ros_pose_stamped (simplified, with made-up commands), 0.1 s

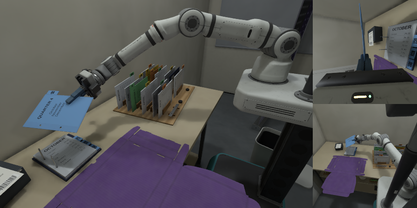R 689 610 235, 11 93 -36, 14 -37 -92, 1. Base. Camera 125 904 535, 45 -73 -51, -86 -51 -3
pose: {position: {x: 0.6895, y: 0.6101, z: 0.2347}, orientation: {x: -0.823, y: -0.025, z: -0.084, w: 0.561}}
gripper: {position: 0.0010}
base: {forward: 0.0000, left: 0.0000, turn_left: 0.000}

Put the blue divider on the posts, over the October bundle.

pose: {position: {x: 0.6939, y: 0.6303, z: 0.1911}, orientation: {x: -0.793, y: 0.039, z: -0.113, w: 0.598}}
gripper: {position: 0.0004}
